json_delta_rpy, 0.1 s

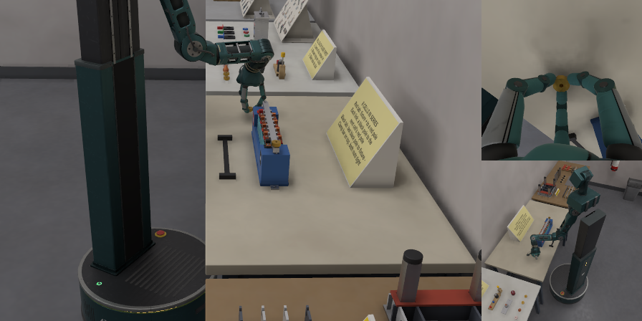R 246 321 36, 0 0 -100, 88 -48 0, 21, tips 0 -19 153, 16 9 152, -16 9 153. Base. Camera 1209 -1569 856, -42 80 -44, 88 48 3

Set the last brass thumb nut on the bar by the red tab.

{"arm": {"position": {"x": 0.2, "y": 0.2, "z": 10.6}, "grip": 0.04}}
